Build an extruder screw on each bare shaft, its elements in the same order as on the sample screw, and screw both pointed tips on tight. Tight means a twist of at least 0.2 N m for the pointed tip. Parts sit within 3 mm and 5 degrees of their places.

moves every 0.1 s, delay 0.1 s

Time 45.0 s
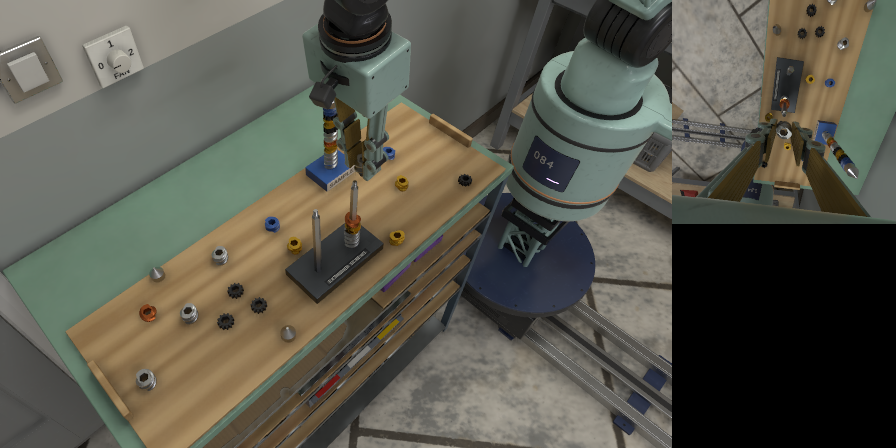C554 R511655392508599509430500572028e588510442

R497502495
hold
hold
hold
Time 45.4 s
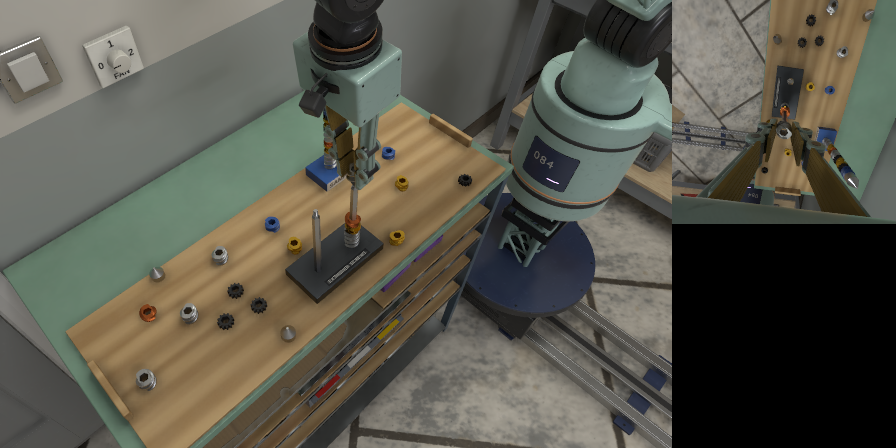C554 R509656389508599507430500572028e587511440

R499507500500499500500
R499514501500498500500
R500519501
R500520500500499500500
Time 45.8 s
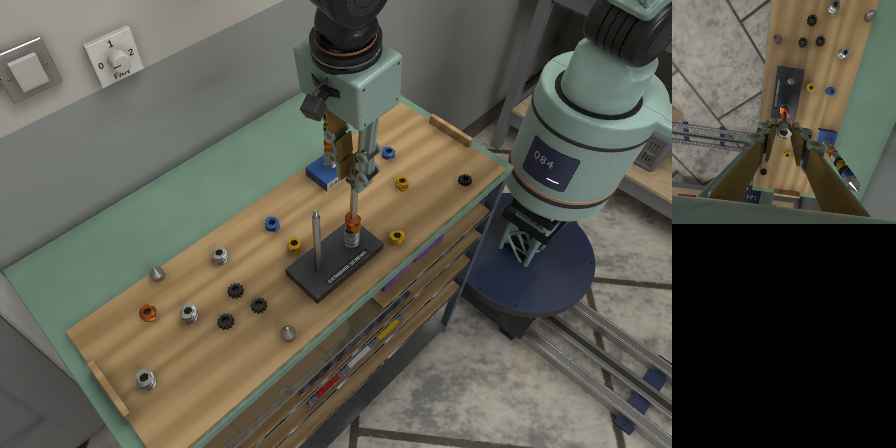C554 R509659389507599507429500571028e585512440

R500529499500498500500
R500538500500498500500
R500539500500498500500
R500533500500498501500
